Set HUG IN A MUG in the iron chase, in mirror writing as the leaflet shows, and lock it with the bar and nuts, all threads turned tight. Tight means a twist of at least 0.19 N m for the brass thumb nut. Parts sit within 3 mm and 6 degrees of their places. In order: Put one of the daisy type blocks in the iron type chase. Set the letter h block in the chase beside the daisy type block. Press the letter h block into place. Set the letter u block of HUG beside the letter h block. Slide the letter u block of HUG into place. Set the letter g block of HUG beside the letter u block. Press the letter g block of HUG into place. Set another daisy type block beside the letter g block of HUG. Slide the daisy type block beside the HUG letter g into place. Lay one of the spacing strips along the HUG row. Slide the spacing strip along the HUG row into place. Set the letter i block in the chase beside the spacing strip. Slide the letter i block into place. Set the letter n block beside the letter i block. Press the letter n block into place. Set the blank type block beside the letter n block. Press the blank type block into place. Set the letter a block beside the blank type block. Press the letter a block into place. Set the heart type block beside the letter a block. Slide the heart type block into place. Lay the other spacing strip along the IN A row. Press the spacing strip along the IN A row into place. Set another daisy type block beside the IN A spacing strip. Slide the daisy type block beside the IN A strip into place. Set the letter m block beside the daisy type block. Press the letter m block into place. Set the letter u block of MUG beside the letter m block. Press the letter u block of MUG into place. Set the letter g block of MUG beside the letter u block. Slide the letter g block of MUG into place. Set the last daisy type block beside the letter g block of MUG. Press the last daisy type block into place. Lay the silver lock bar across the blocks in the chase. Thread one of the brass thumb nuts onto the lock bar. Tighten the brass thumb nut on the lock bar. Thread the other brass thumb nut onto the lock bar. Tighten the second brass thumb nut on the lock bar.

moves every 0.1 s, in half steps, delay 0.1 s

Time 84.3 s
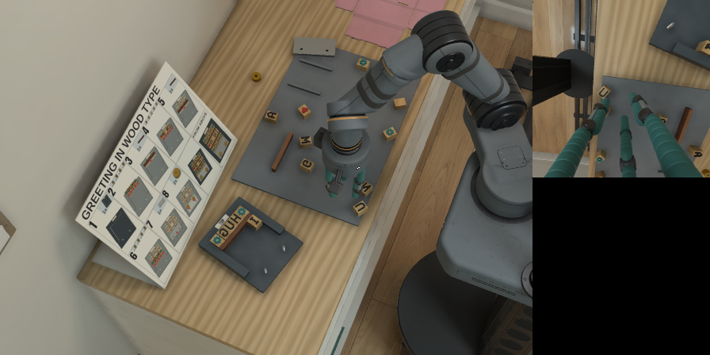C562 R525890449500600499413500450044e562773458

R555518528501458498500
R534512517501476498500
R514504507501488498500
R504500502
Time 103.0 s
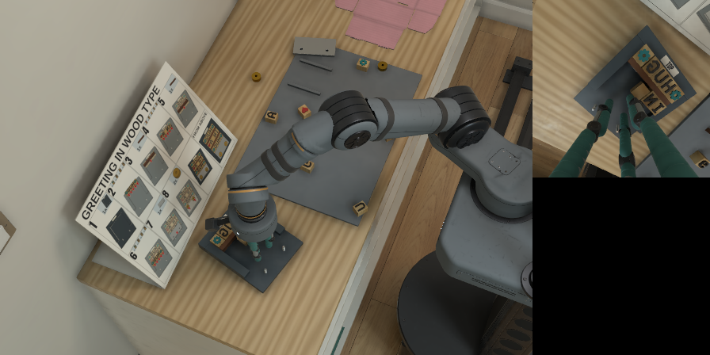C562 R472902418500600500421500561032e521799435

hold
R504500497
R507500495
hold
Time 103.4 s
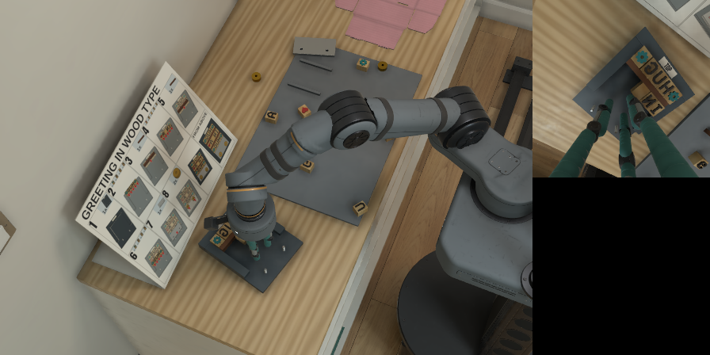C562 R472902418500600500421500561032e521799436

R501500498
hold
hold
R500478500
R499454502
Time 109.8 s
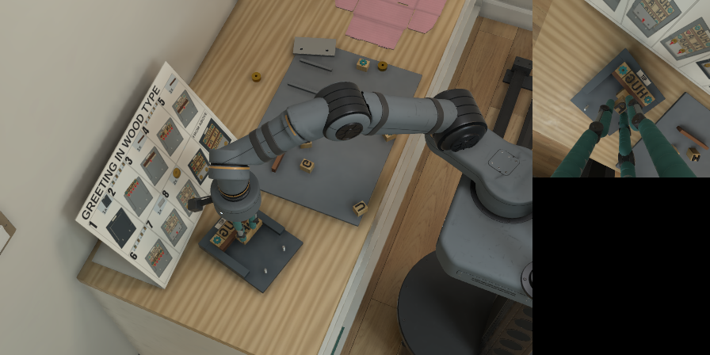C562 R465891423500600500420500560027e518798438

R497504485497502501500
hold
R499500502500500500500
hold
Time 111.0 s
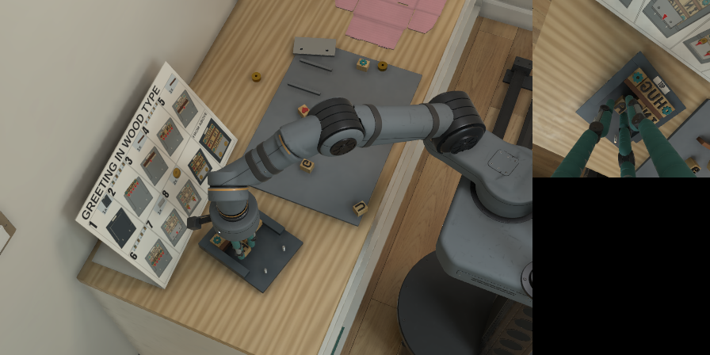C562 R464900418500600500422500562027e515802434

R501504503
hold
hold
hold
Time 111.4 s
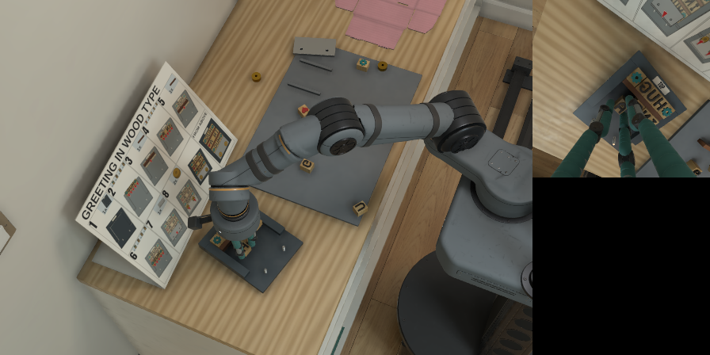C562 R464901419500600500422500562027e515803435

R500500500500500500510
R500500500500500500505
hold
hold
R500494500
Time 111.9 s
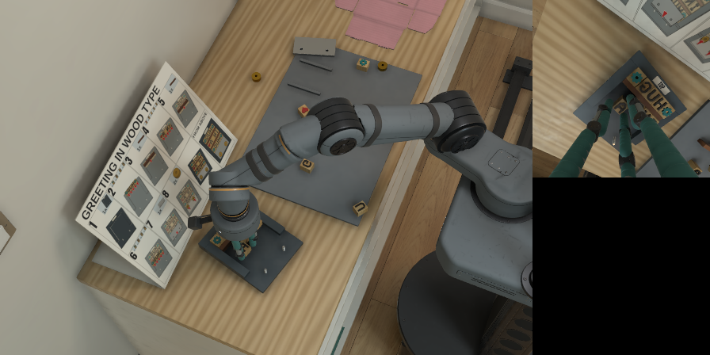C562 R464901419500600500422500562032e515803435

R500482500
R506478496
R518484487
R531492475
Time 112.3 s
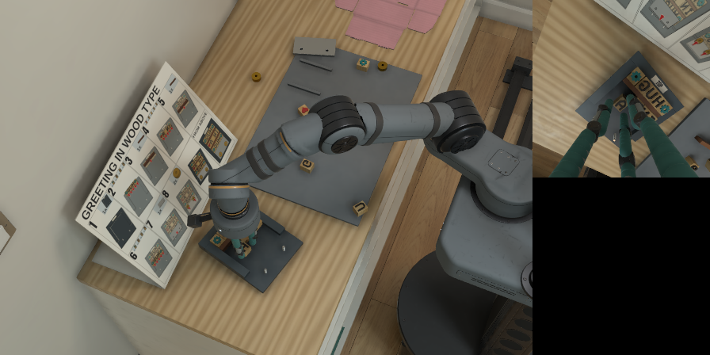C562 R464898418500600500422500562032e516801435

R539498464
R537506467
R527516478
R512520490
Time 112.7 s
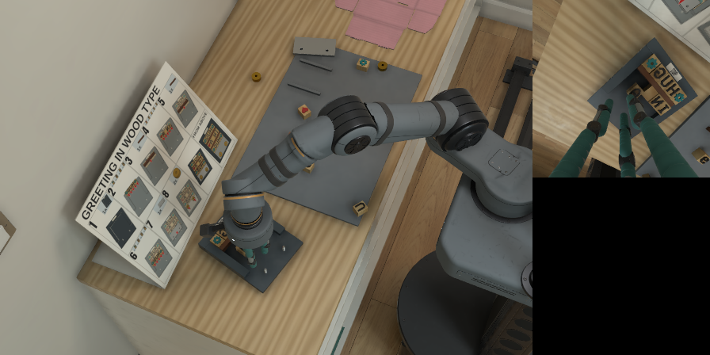C562 R472897412499600500422500562032e521798432

R500518500
R492510507
R486504511
R482500513
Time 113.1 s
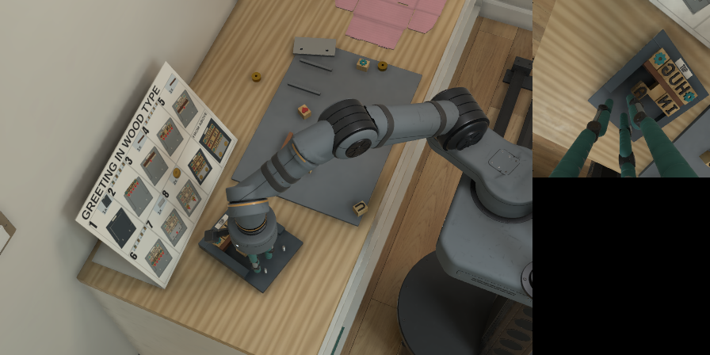C562 R472901411500600500422500562032e520799431

R481500515
R484500514500498500500
R491500509
hold
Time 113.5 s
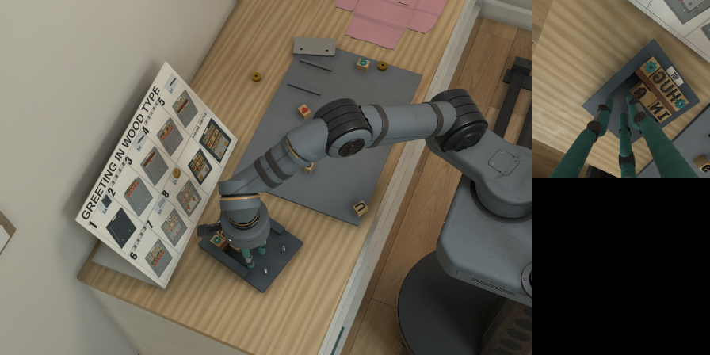C562 R469901414500600500421500562032e518801433

R504500496
R507500495
hold
hold
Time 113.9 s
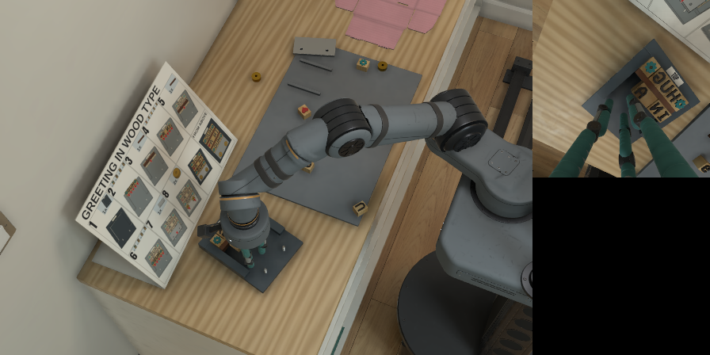C562 R469901414500600500421500561032e518801432

hold
R500478500
R500456500
R503440508500492500500
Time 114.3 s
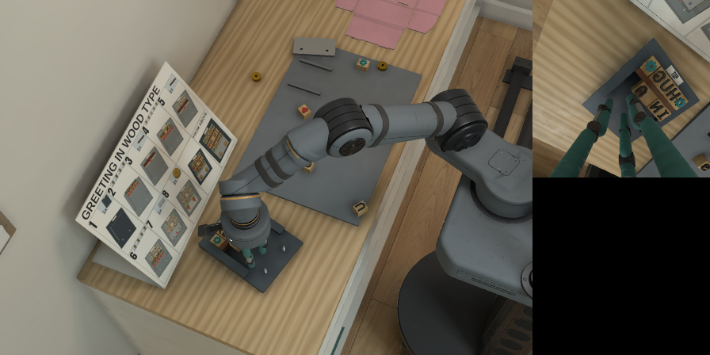C562 R469899414500600500421500561032e519799433

R507438522500482500512
R516452548500460500500
R525474578501436498500
R532490604500414500500e537478568
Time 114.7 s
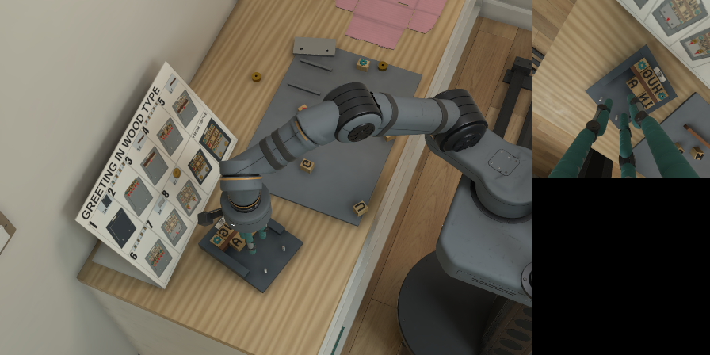C562 R471887419499600500412500548037e523792437

R538498620500400500500e542482577
R543500627500394500500
R543500627501392498500
R541500626501392498500
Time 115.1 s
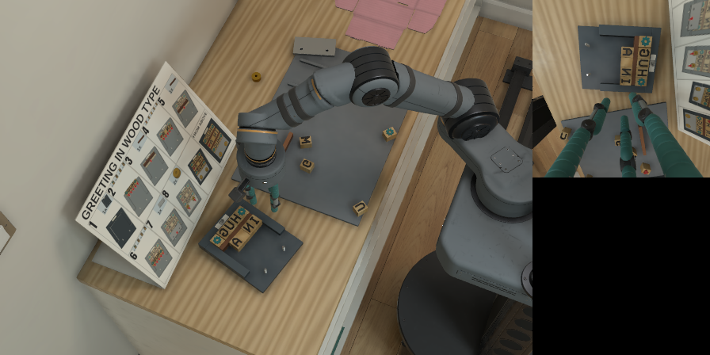C562 R479886444499600500403499477044e533787453

R541500626501392498500
R540502628500390500500
R541508626500390500500
R540514628502392501500
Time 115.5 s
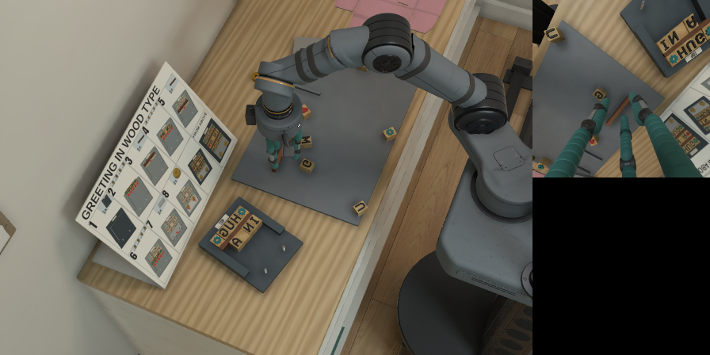C562 R489886472500600500451499413044e541784469

R541520626503394499500
R539524614503402499500
R532524597500418500500
R521516569500442500500
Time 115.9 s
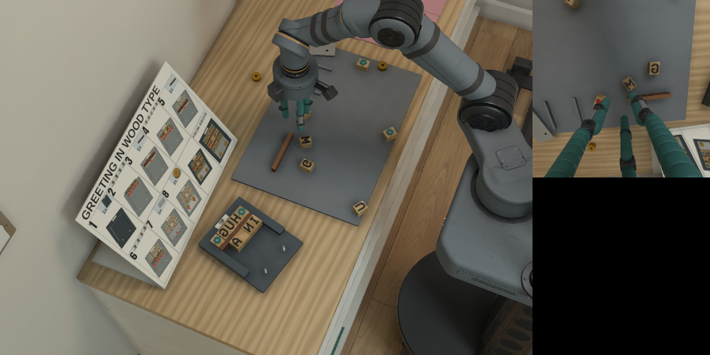C562 R498890500500600500528500404044e546785483

R513510540503464499500
R505504516503482499500
hold
hold
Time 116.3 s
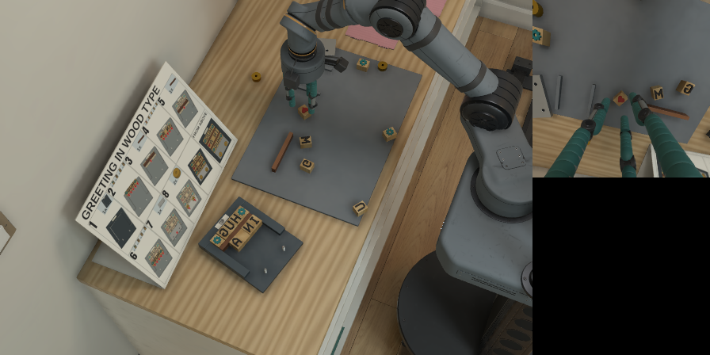C562 R502892510500600500556499417044e547788489

hold
R498514499
R499526502
R499536502e495522506
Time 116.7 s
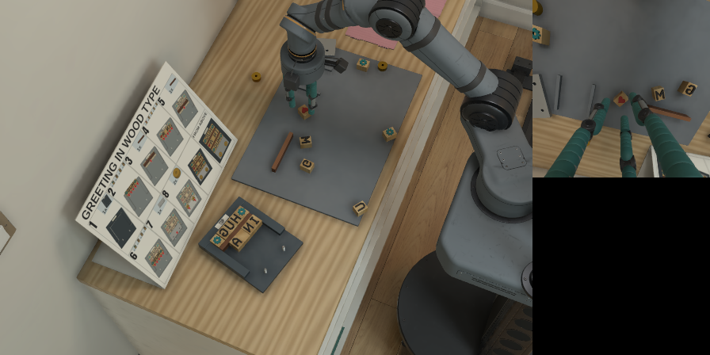C562 R502895510500600500556500417044e547788489

R499536502500500500492
R500528500
R500518500
hold
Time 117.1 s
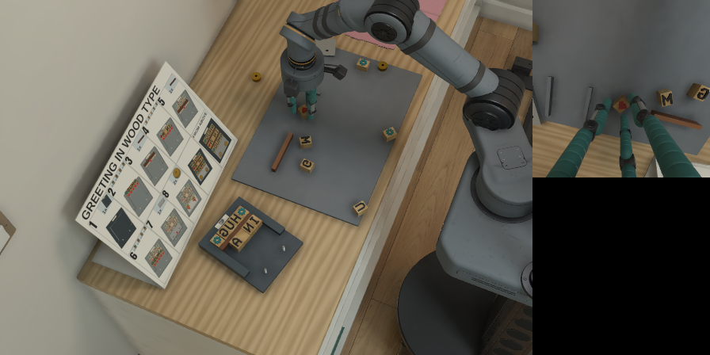C562 R502901510501600500556500417036e545793491

hold
R501500498502500501485
hold
hold
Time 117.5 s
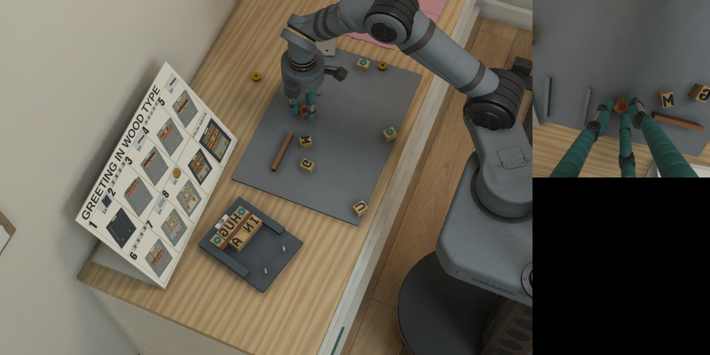C562 R502902510500600501556500417029e545793490

hold
hold
hold
R500476500
R498454499
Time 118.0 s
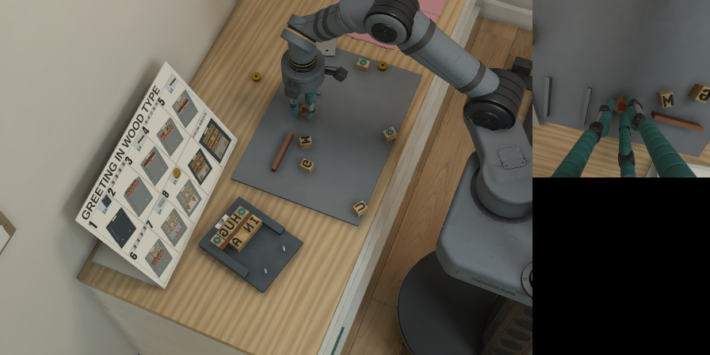C562 R502902510500600501556500417027e545793490

R496438494498506499500
R493434483498514499500
R484450461500532500500
R474472435500554500500
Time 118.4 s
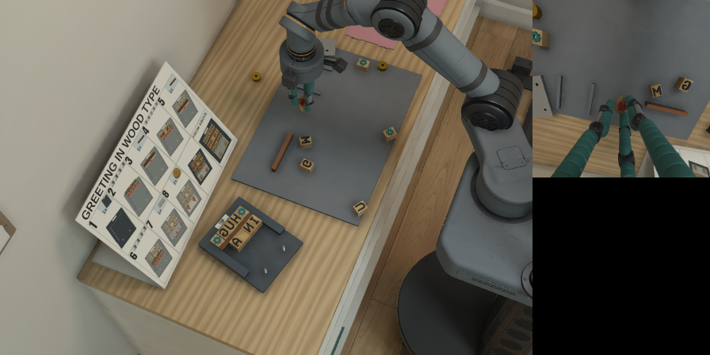C562 R501889509500600500552500415027e548787488

R463488409499574497500
R455496394499586497500
R453502389500592500500e468506443
R454500387499594502500
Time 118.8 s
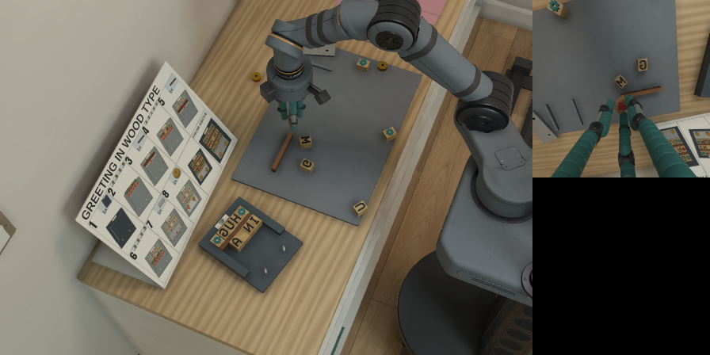C562 R493885490501600500502500400027e543784477

R453500389499596502500
R451500388499596502500
R452502386498596499500
R452500386500594500500
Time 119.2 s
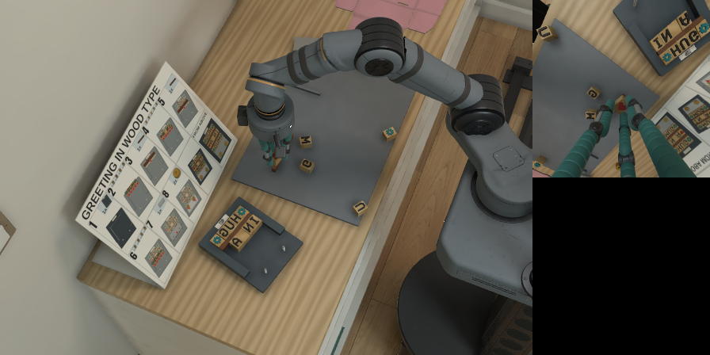C562 R482886466500600501435501424027e535786464

R454502387499594502500
R454508387499596502500
R451516388499596502500
R452522391500594500500e457542431
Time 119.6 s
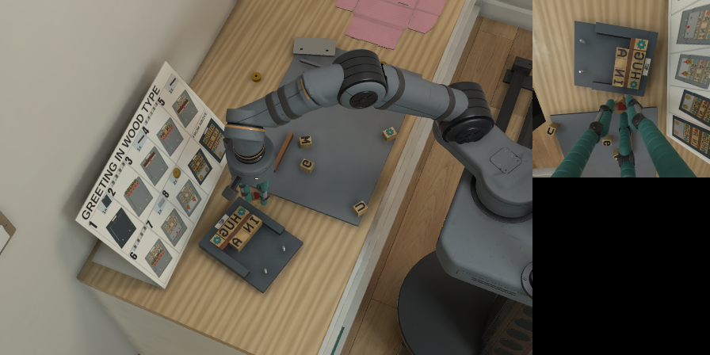C562 R472886440500600500401500487027e525790449

R459524400500586500500e460548437
R465524415501574503500e466542443
R474518440501552503500e477526457
R484510465499530502500
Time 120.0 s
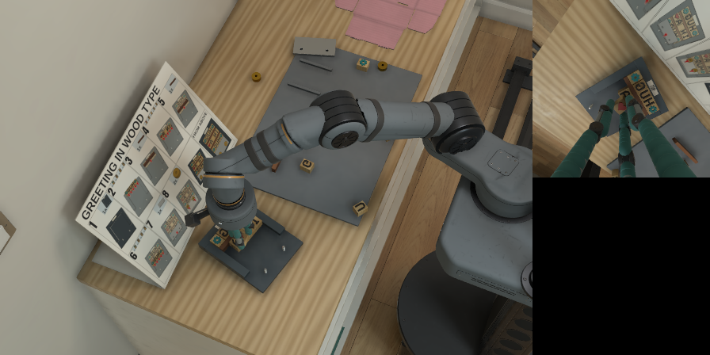C562 R462891418501600501413501550027e515800434

R491504487499514502500
hold
hold
hold
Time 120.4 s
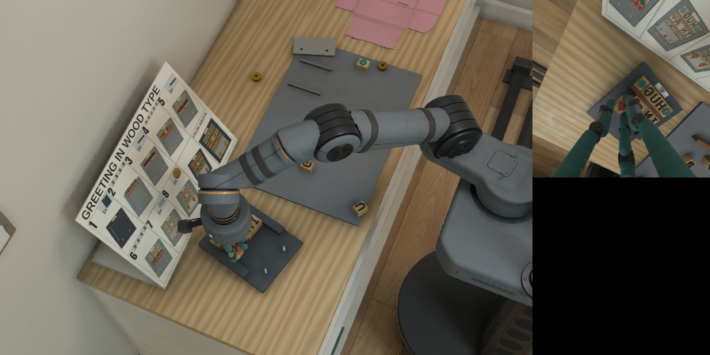C562 R460893414500600501421500561027e513802431

R501510498500502500500
R501518498
R499518502
R498514504
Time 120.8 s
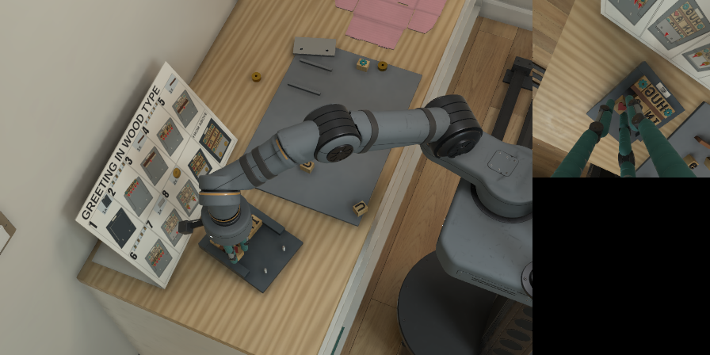C562 R460895413500600500422500562027e513803431

R501510503
R503506504
R503510504
R501514503
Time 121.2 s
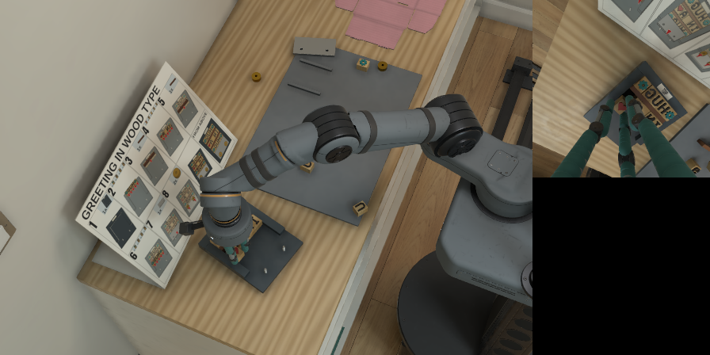C562 R460897414500600500422500562027e513804431

R500516500
R498514499
R498508499
R500502500
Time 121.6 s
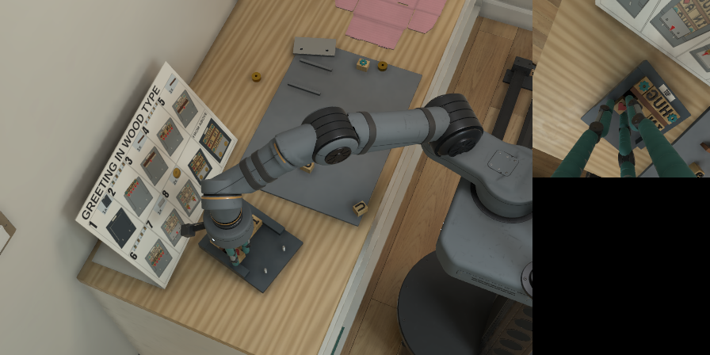C562 R460900414500600501422500562027e512805431

hold
hold
R500500500500500500510
R500500500500500500505
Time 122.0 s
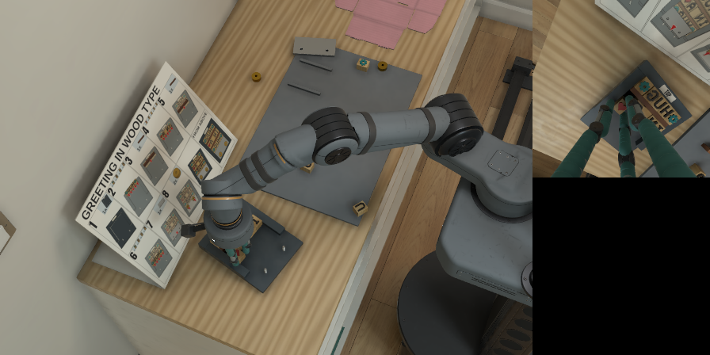C562 R460901414500600500422500562027e512805431

hold
hold
R498498499
R498488499
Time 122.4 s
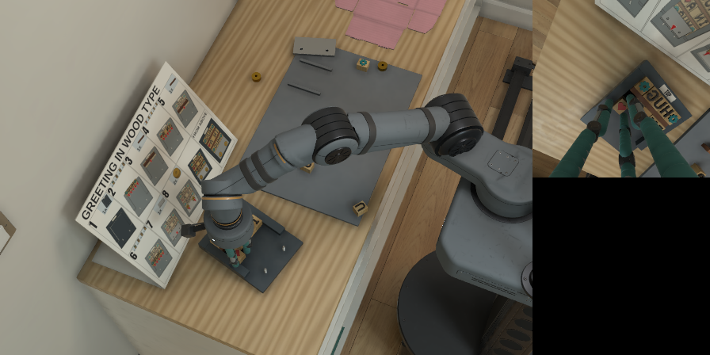C562 R460901414500600500422500562032e512805431

R503480499498498499500
R513480491
R524488483497500496500
R537496472496500494500
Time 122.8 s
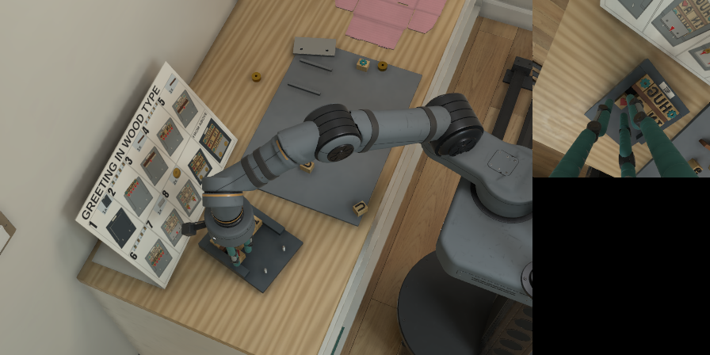C562 R462897413500600499421501561032e514803431

R541502467495500493500
R534510472496500494500
R521516486497500496500
R506516496
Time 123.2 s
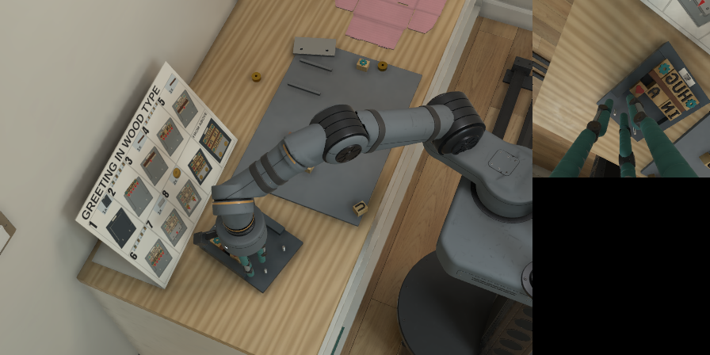C562 R470898407505600497421506561032e516801430

R496512503
R489506508
R482502513
R478500516
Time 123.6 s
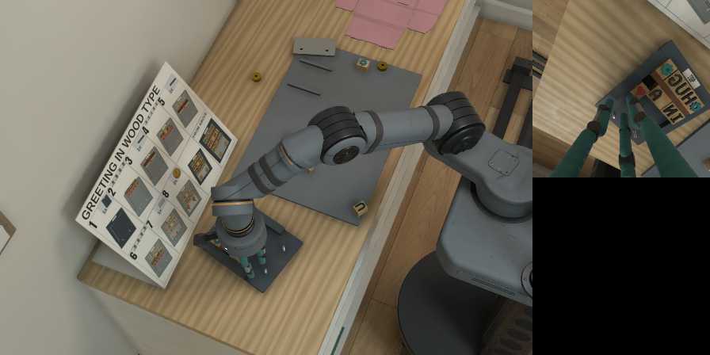C562 R468900408505600496421506561032e516803430

R479500514
R487500509
hold
R501500498500500500500
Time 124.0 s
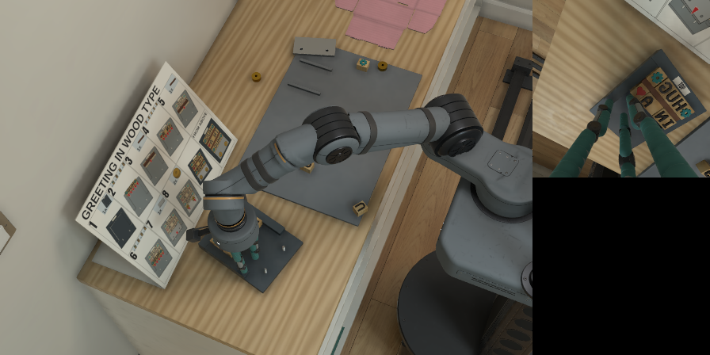C562 R465900410505600496421507561031e513804431

R504500496
R504500496
hold
hold
